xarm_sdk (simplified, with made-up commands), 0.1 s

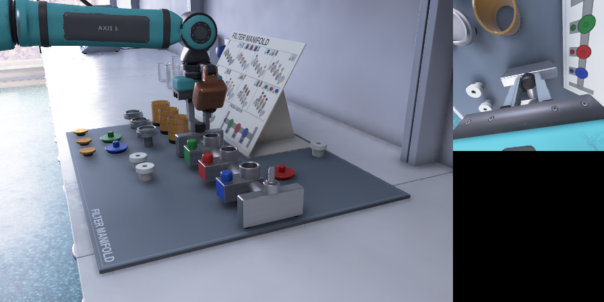R 882 -33 83, 0 0 -100, 100 3 0, 27. Base. Camera 571 -1005 391, 34 87 -35, 93 -37 -2
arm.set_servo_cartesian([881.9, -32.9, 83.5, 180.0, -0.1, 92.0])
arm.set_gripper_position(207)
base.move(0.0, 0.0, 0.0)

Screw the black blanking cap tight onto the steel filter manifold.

arm.set_servo_cartesian([882.0, -33.0, 84.5, 180.0, -0.1, 53.9])
arm.set_gripper_position(0)
